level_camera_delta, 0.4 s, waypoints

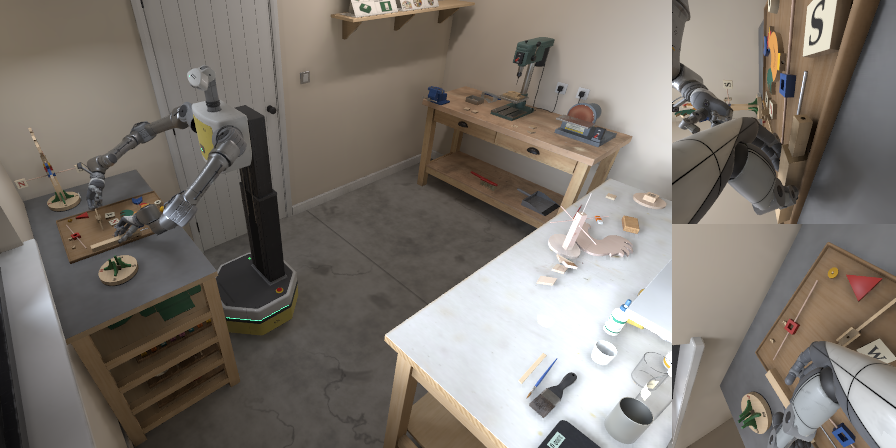R -1153 1054 1604, 55 7 -83, -45 86 -23, 26, tips 15 21 122, 17 80 124, 6 47 80, -11 43 71. L -1035 1191 1505, -61 64 -47, 61 0 -80, 28, tips 15 -28 134, 25 -72 136, 7 -72 136, -11 -43 71. Base. Camera 2081, 0 59 81, 100 0 0

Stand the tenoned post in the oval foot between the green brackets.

R500500500500500500501t500500500i500500500m500500500r500500500 L500500500500500500481t503471490i498515496m499514495r500500497 B500500500
